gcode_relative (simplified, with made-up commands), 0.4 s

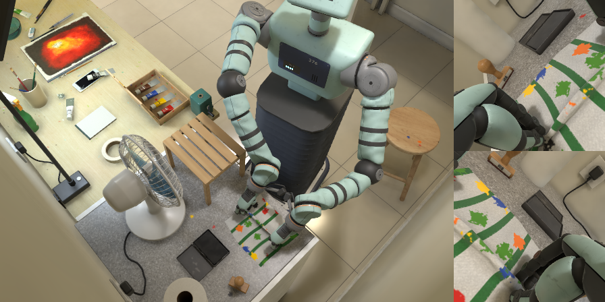R 547 76 883, 2 0 -100, 97 -25 2, 9, tips 12 24 105, 18 45 106, 4 46 105. L 584 221 887, 2 0 -100, -97 25 -2, 0, tips 10 -33 105, 18 -37 104, 3 -40 105. Base. Camera 994 327 2171, -41 -30 -86, -57 82 -1

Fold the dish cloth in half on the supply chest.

T1 G91 G1 X0.0 Y0.0 Z0.0 A0.0 B0.0 C0.0 S0.0
T1 M100 (thumb) -0.8 5.3 0.3
T1 M100 (index) 0.1 -5.0 -0.7
T1 M100 (middle) -1.0 -6.2 0.2
